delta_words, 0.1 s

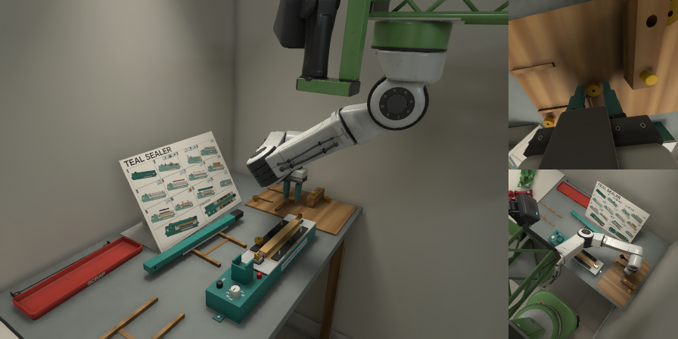R 167 580 1171, 0 100 0, 85 0 -53, 36. Base. Camera 617, 1 37 93, 100 -3 0

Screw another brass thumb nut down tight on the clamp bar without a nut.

R down 3 tipaway 0 close 36 B500500500
